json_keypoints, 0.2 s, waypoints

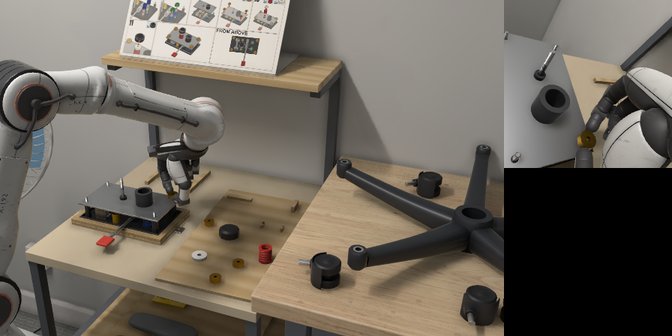R 617 -44 58, 2 4 -100, 59 80 5, 15, tips 24 40 154, 26 89 156, 9 63 98, -14 58 88, -31 57 79. Base. Camera -494 -786 785, 81 39 -44, 43 -90 1
{"arm": {"points": [614.3, -49.0, 177.7, 606.8, -58.0, 57.0, 627.3, -30.3, 58.6], "thumb": [24.4, 40.3, 154.3], "index": [25.6, 88.8, 156.5], "middle": [9.2, 63.5, 98.3], "ring": [-13.9, 58.5, 88.0], "little": [-30.9, 56.9, 79.4]}, "base": [0.0, 0.0, 0.000]}

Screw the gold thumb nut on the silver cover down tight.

{"arm": {"points": [615.1, -47.8, 178.1, 609.2, -54.3, 57.7, 624.9, -33.0, 58.7], "thumb": [7.7, 46.1, 154.4], "index": [40.8, 82.8, 156.7], "middle": [9.2, 63.5, 98.4], "ring": [-14.0, 58.5, 88.2], "little": [-30.5, 56.9, 79.4]}, "base": [-0.2, 0.5, -0.001]}
